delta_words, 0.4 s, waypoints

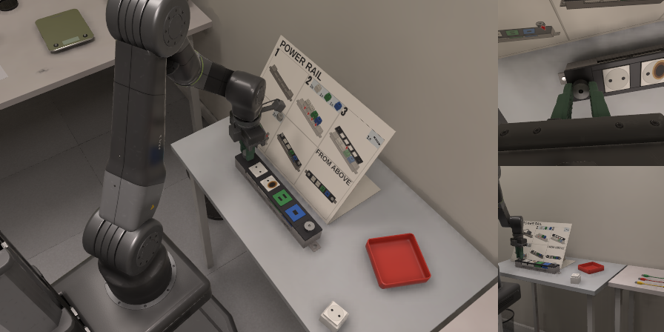R -1 938 764, 0 100 0, 46 0 -89, 22. Camera 1005, 0 80 61, 100 0 0

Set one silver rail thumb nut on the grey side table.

R up 1 ccw 21 close 22
